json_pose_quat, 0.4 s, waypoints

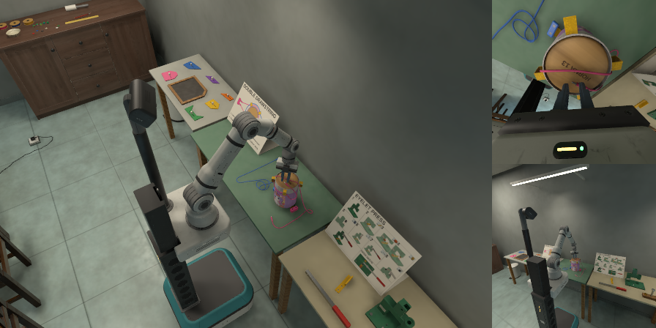R 549 -14 216, -18 -16 -97, 67 -75 0, 19. Base. Camera -224 -936 1718, 33 57 -76, 86 -52 -2
{"arm": {"position": [0.549, -0.014, 0.216], "rotation": [0.043, 0.927, 0.354, -0.115], "gripper": 0.019}, "base": [0.000, 0.000, 0.000]}

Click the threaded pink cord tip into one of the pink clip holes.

{"arm": {"position": [0.551, -0.022, 0.216], "rotation": [-0.005, 0.976, -0.012, -0.217]}}
